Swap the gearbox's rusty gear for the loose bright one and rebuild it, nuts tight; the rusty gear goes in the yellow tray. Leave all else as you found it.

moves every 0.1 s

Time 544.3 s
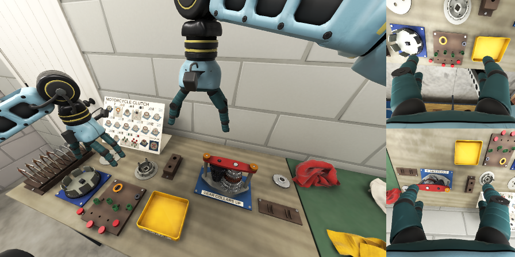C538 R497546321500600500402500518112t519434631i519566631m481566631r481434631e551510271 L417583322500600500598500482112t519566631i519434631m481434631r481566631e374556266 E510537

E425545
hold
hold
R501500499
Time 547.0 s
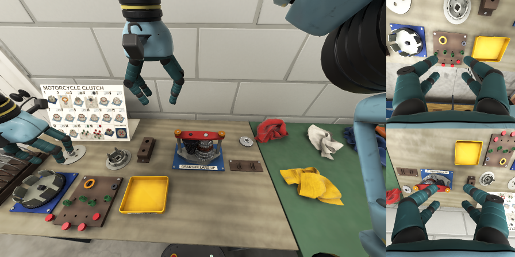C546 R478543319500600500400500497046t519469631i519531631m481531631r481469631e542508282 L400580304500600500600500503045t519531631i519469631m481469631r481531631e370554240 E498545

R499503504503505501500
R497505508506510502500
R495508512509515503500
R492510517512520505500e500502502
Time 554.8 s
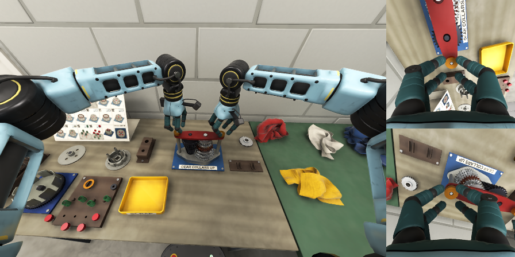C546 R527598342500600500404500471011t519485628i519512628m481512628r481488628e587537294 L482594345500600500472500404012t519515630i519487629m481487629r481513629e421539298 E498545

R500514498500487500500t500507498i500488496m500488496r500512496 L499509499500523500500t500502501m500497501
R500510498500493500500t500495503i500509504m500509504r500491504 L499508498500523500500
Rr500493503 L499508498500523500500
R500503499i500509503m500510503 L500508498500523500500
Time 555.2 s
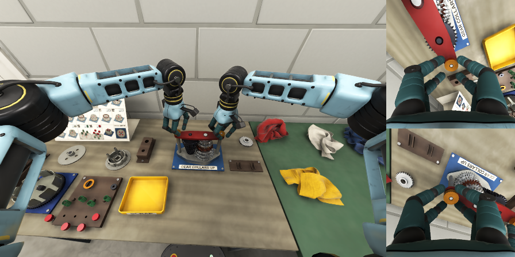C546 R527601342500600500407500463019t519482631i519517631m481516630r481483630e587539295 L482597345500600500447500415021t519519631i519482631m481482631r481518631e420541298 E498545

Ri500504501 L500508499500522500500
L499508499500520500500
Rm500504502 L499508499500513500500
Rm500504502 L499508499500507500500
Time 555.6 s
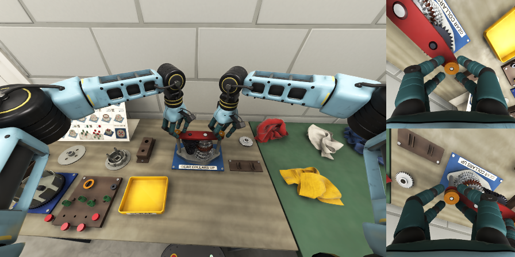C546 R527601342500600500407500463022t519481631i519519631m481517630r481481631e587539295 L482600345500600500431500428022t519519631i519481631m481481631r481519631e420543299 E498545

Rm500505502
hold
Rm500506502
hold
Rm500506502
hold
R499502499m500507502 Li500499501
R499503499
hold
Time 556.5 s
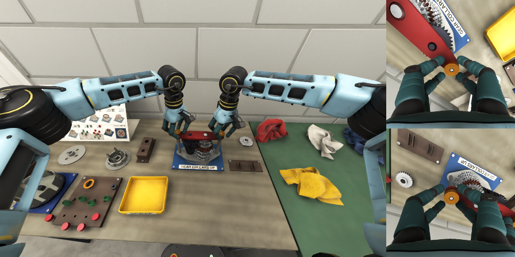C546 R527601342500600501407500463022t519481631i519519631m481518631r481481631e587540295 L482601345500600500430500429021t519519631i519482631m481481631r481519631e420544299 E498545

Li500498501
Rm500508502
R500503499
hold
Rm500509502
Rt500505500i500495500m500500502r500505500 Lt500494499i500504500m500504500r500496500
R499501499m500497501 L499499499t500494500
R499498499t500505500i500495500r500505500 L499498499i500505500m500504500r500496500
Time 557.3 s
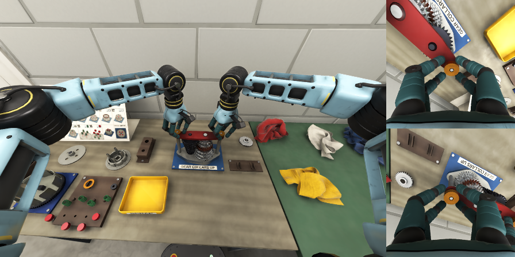C546 R527601342500600501407500462015t519485631i519516631m481517631r481484631e587540295 L482601345500600500430500429016t519515631i519483631m481484631r481516631e420544299 E498545

Rt500505500i500495500m500496500r500505500 Lt500495500i500505500m500504500r500496500
R500499499500497499500t500505500i500495500m500495500r500505500 L500498499500496500500t500495500i500505500m500504500r500496500
R500499498500478500500t500505500i500495500m500495500r500505500 L500498499500477500500t500499500i500505500m500504500r500496500e502494499
R500499498500457500500t500499500i500500499m500495500r500505500 L500498499501455500500i500505500m500504500r500496500
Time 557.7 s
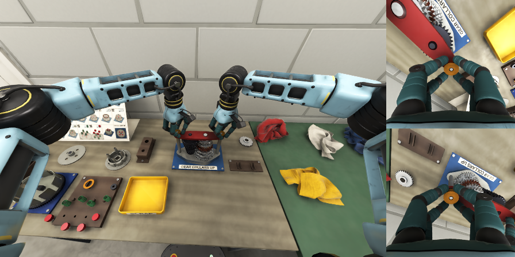C546 R527600342500600500410500457007t519490631i519512631m481513631r481489631e587539295 L482600345500600500435500424007t519512632i519489631m481488631r481512631e420543299 E498545

R500499499500441500500t500501500i500499500m500499500r500501500 L500499499501438500500i500505500m500504500r500495500
R500499499500434499500t500508496i500487495m500489495r500513494 L500499499500430500500i500500499m500504500r500495500
R500499499500432499500t500517492i500476488m500479488r500523487e499504502 L500499498500428500500i500499500m500505500r500495500
R500499498500431500500t500520489i500469481m500472482r500529481 L501499498500428500500m500505500r500494500
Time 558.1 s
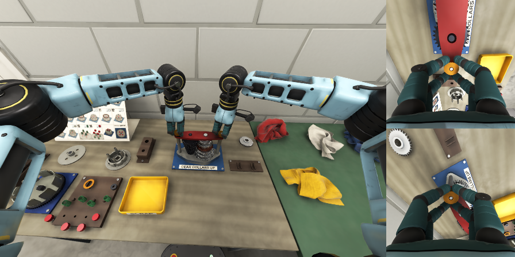C546 R527601342501600500460500409000t519494630i519509630m481508630r481493630e588542295 L481600345500600500504500400006t519513632i519491631m481491631r481509632e421541298 E498545

R501499499500431500500i500472482 L501499498500428500500t500494498i500507498m500506498r500493497
R501498499500431500500m500478485 L502500499501428500500t500486494i500519491m500517491r500482490
R501498499500431500500i500475484m500479487 L502500499501428500500t500480489i500529482m500526482r500473481e504491498
R501498499500431500500 L502499499501428500500t500481489i500529481m500528480r500471480
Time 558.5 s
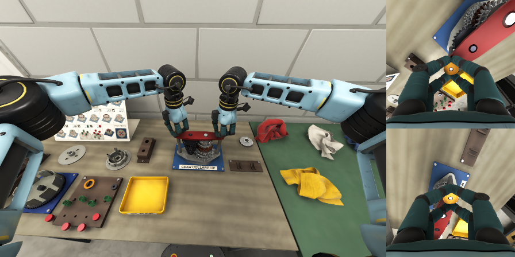C546 R527601342501600500537500407000t520499627i519506629m481502627r481497628e588544296 L481600345500600500576500435000t519507629i519494630m481494630r481506631e421539298 E498545

R501497499500431500500 L502498500501428499500t499483490i500529481
R501498499500431500500i500474483r500524484e499503501 L502498500501428499500t499485492i500528482m500527482
R501498500500431501500m500479486 L503498500501427499500t499491496
R501498500500431501500 L503498500500427500500e507490498
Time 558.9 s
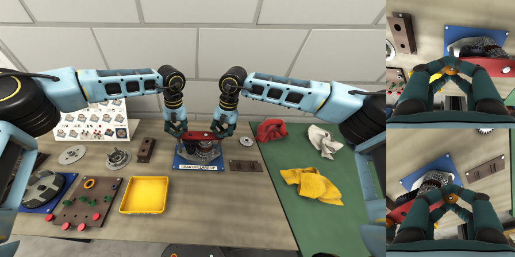C546 R527601342501600500592499461000t520499627i519506630m481502627r481496629e589545296 L481600344500600500599500513000t519500626i519495630m481495630r481505630e422536297 E498545

R501498500500431500500 L503498501500427500500
R501498500500431500500 L502498501500428500500r500472481
R501498500500431500500t498513493 L502499501501428500500
R500498500500431500500r500526482 L502499502501428499500t499491495i500529481m500528482e508489497
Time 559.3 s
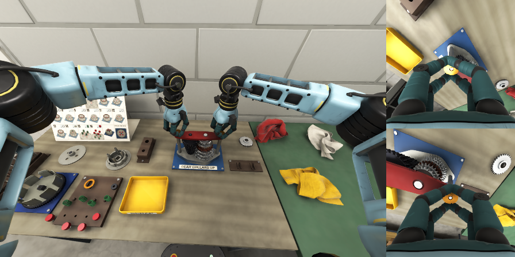C546 R527601342501600500592499539000t520499627i519506630m481502627r481495630e588547297 L481600344499600500557500582000t519499626i519494631m481495630r481505630e423532297 E498545

R500498499500431500500 L501499502501428499500
R500498499500431500500i500473482e500501500 L501499502501428499500
R500498499500431500500r500527482 L501499502500428500500i500530480m500528481
R500498499500431500500 L500499501500427500500r500472481
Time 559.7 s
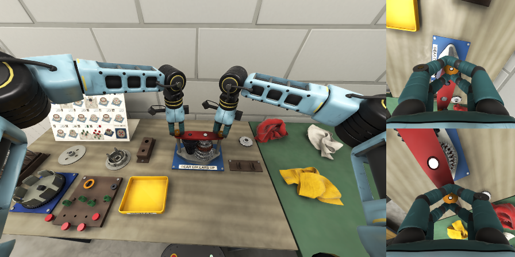C546 R527601342500600501537499593000t520499628i519506630m481502627r481495630e588548297 L482600344500600500478500598000t520499626i519494631m481495630r481505630e426528295 E498545

R500498499500431499500 L500499501500427499500
R500498499500431499500 L499499501501427499500
R500498499500431499500 L499499501501428500500
R500498499500435500500e499501501 L499499501501428500500e507494497
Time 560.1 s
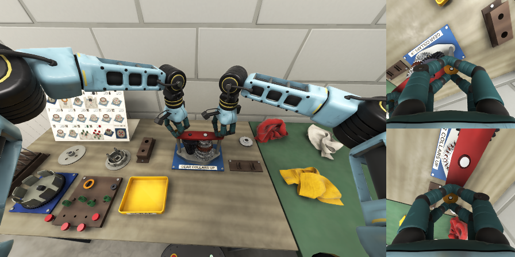C546 R527600342500600501460499592000t520499628i519506630m481502628r481493631e588549297 L482600344500600500413500549000t520499626i519494631m481495630r481505630e428524293 E498545

R500498499500453500500t498513492 L499499500501428500500
Rr500529480 L498499500501431500500
L498499500501451500500r500471481
L499499499500473500500
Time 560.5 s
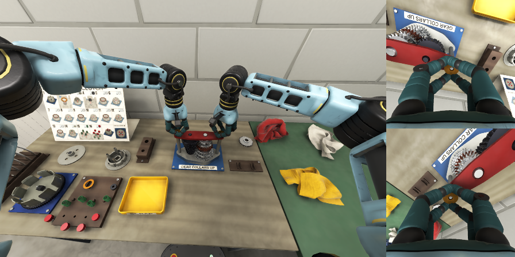C546 R527600342500600501427499568000t520499628i519506630m481502628r481493631e588549296 L482600345500600500403500475000t520499626i519494631m481495630r481505630e430522292 E498545

hold
R500498499500500499500
Lt499493496i500527483m500525484r500473483
Rr500528481 L499499499501500500500t499491495i500530480m500528481r500471480
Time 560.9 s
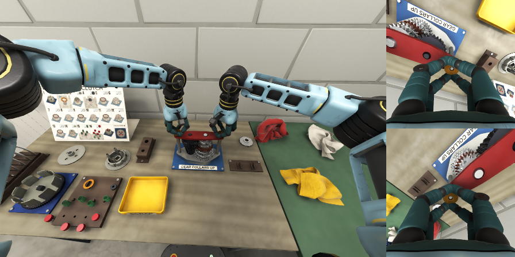C546 R527600342500600500426500567000t520499628i519507630m481502627r481494630e588549296 L482600344500600500406500467000t520499626i519494631m481495630r481506631e431521291 E498545

Rr500528481
hold
R500496499500505500500t499511493i500475484m500482488r500526483 L498497498500504500500t499493496i500527483m500524484r500474483
R500492499500511500500t499501499i500488493m500493496r500513492 L498493498500511500500t499502501i500513492m500512493r500487492
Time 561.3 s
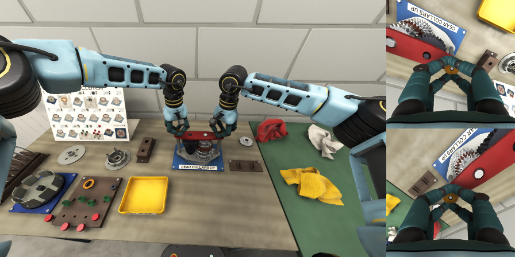C546 R527600342500600500427500568000t521499628i519506630m481502627r481493631e588549296 L482600345500600500405500468000t520499626i519494631m481495630r481506631e431521291 E498545

R500490499500526500500t499490502i500503499m500508502r500497498 L499491498500525500500t499512504i500497498m500495499r500503499
R500490499501544500500t498486503i500509501m500513503r500492500 L499491498501543500500t499516505i500491500m500489501r500509500
R501491498501560500500t498486503i500510501m500514503 L498493498501558500500t499517505i500490500r500509500
R500496498501568500500t498490502i500508501m500511503r500493501 L498497499501566500500t499513503i500492501r500508501
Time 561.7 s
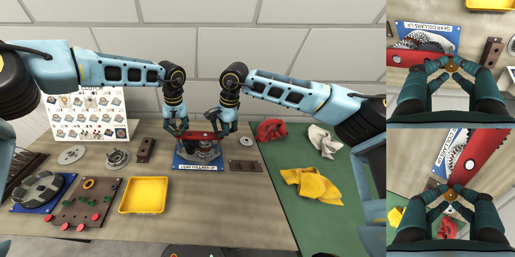C546 R527598342500600501460500592011t519486630i519513631m481512630r481487631e588548297 L482597344500600500400500508010t519513630i519488630m481488630r481512630e428523292 E498545

R500501500500570500500t499497501i500503501m500504502r500497501e500496499 L499501500500569500500t499503501i500497501r500503501
R500502500500570500500t500501500m500500501r500499500 L500502500500569501500
R500502499500571501500i500499500m500498500 L500502499500569501500t500497500
R499502498501571501500 L500501498500569500500
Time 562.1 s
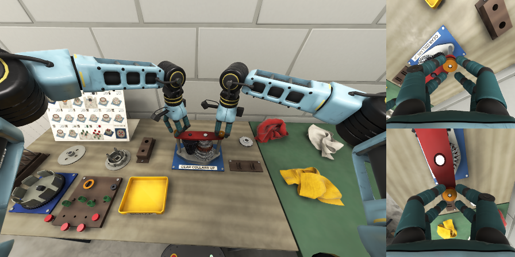C546 R527598342500600500539500592016t518484631i519516631m481516632r481485631e588547296 L482598344500600500436500577016t518516631i519484631m481485631r481516631e426527294 E498545

R499501498501571500500t500501500 L499502498500569500500e496512505
R500501499500570500500 L499502499500569500500
R500502499500570500500e498495500 L500502499500569500500
R500503499500570500500 L500502499500569500500
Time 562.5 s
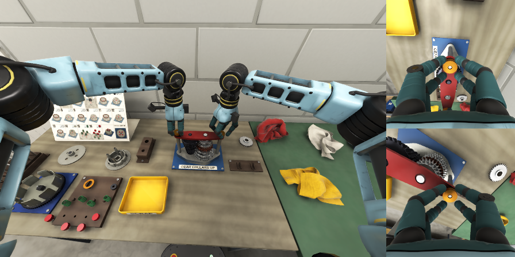C546 R527599342500600500594500535015t518485631i519516631m481515632r481485631e588546296 L482599345500600500510500600015t519515631i519484631m481485631r481516631e424531296 E498545

R499502499501571500500 L500502499500569500500
R499502498501571500500 L499502499500569500500
R499501498500571501500 L499502499501569500500
R500501499500570501500e498495500 L500501499500569500500
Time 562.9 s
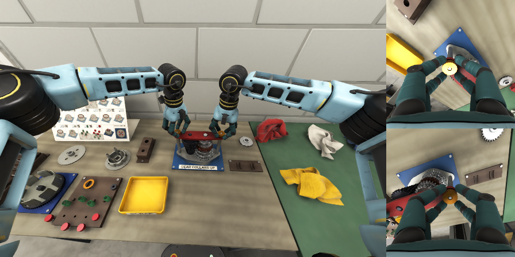C546 R527600342500600501590500456015t518485631i519516631m481515632r481485631e588545296 L482600345500600500578500563015t519515631i519484631m481485631r481515631e422535297 E498545

R500500499500570501500 L500500498500569500500
R500499499500571500500 L500500498500569500500e499507502
R500499499500571500500 L499500499500569500500
R499499499500571500500 L499499499500569500500
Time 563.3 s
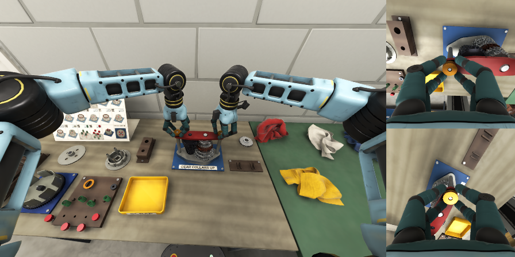C546 R527600342500600500530500404015t518485631i519516631m481515632r481485631e588543295 L482600345500600500599500488015t519515631i519484631m481485631r481515631e421538298 E498545

R499499499500570500500 L499499499500569500500
R499499499500570500500e497493500 L500499499500569500500
R500499499500570500500 L500500498500570500500
R500500498500571500500 L500500498500570500500
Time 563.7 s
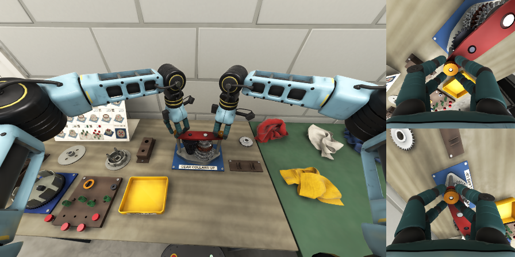C546 R527600342500600500451500413015t518485631i519516631m481515632r481485631e588541295 L482600345500600500561500421015t519515631i519484631m481485631r481516631e420540298 E498545

R500500498500571500500 L500500498500569500500
R500499499500571500500 L499499499500569500500
R500499499500570500500e497492499 L499499499500569500500e501505501
R500499499500570500500 L499500499500569500500
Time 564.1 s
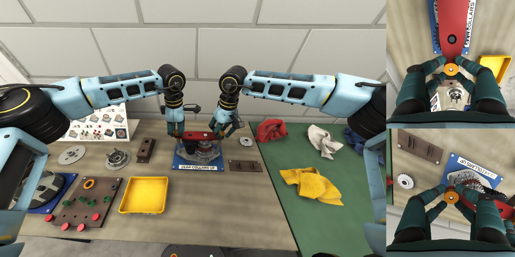C546 R527600342500600500403501476015t518485631i519516631m481515632r481485631e587539295 L482600345500600500485500401015t519515631i519484631m481485631r481516631e420543299 E498545

R500499499501558500500 L500500499500557500500
R500499499501537500500 L500500499500536500500
L500499499
hold
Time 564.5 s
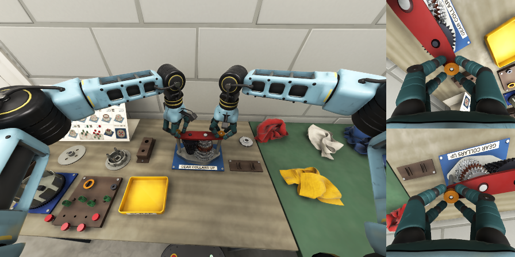C546 R527600342501600501404500527015t518485631i519516631m481515632r481485631e587537294 L482600345500600500439500421015t519515631i519484631m481485631r481516631e420544299 E498545

hold
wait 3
R498500498 L499500498
L498500498
hold
